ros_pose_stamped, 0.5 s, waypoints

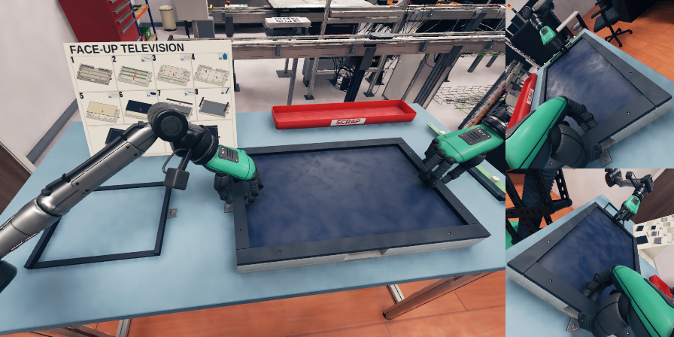R 434 -487 48, 0 0 -100, -1 100 0, 24, tips 15 27 124, 24 66 126, 6 65 125, -10 40 66, -22 39 60. L 427 -13 48, 0 0 -100, -2 100 0, 24, tips 15 -27 124, 24 -66 126, 6 -67 125, -10 -40 66, -21 -39 60. Base. Head -6 40. Camera 132 -9 444, 69 -8 -72, -10 -99 1
right_pose: {position: {x: 0.4336, y: -0.4866, z: 0.0476}, orientation: {x: 0.007, y: -1.000, z: 0.000, w: 0.001}}
right_gripper: {position: 0.0240}
right_thumb: {thumb_x: 0.0153, thumb_y: 0.0266, thumb_z: 0.1242}
right_index: {index_x: 0.0238, index_y: 0.0659, index_z: 0.1261}
right_middle: {middle_x: 0.0060, middle_y: 0.0653, middle_z: 0.1254}
right_ring: {ring_x: -0.0102, ring_y: 0.0399, ring_z: 0.0663}
right_little: {little_x: -0.0218, little_y: 0.0392, little_z: 0.0598}
left_pose: {position: {x: 0.4266, y: -0.0134, z: 0.0475}, orientation: {x: 0.012, y: -1.000, z: -0.002, w: 0.001}}
left_gripper: {position: 0.0241}
left_thumb: {thumb_x: 0.0153, thumb_y: -0.0272, thumb_z: 0.1241}
left_index: {index_x: 0.0240, index_y: -0.0657, index_z: 0.1257}
left_middle: {middle_x: 0.0060, middle_y: -0.0669, middle_z: 0.1252}
left_ring: {ring_x: -0.0102, ring_y: -0.0402, ring_z: 0.0663}
left_little: {little_x: -0.0209, little_y: -0.0390, little_z: 0.0595}
base: {forward: 0.0000, left: 0.0000, turn_left: 0.000}
head: {pan: -0.106, tilt: 0.694}

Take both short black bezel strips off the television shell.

right_pose: {position: {x: 0.4335, y: -0.4870, z: 0.0474}, orientation: {x: 0.007, y: -1.000, z: 0.001, w: 0.001}}
right_gripper: {position: 0.0060}
right_thumb: {thumb_x: 0.0164, thumb_y: 0.0472, thumb_z: 0.1181}
right_index: {index_x: 0.0219, index_y: 0.0536, index_z: 0.1225}
right_middle: {middle_x: 0.0060, middle_y: 0.0557, middle_z: 0.1213}
right_ring: {ring_x: -0.0101, ring_y: 0.0399, ring_z: 0.0618}
right_little: {little_x: -0.0202, little_y: 0.0394, little_z: 0.0547}
left_pose: {position: {x: 0.4267, y: -0.0129, z: 0.0472}, orientation: {x: 0.012, y: -1.000, z: -0.003, w: 0.001}}
left_gripper: {position: 0.0061}
left_thumb: {thumb_x: 0.0165, thumb_y: -0.0463, thumb_z: 0.1181}
left_index: {index_x: 0.0221, index_y: -0.0551, index_z: 0.1222}
left_middle: {middle_x: 0.0060, middle_y: -0.0565, middle_z: 0.1218}
left_ring: {ring_x: -0.0101, ring_y: -0.0402, ring_z: 0.0612}
left_little: {little_x: -0.0202, little_y: -0.0391, little_z: 0.0549}
base: {forward: 0.0000, left: 0.0001, turn_left: 0.000}
head: {pan: -0.104, tilt: 0.691}
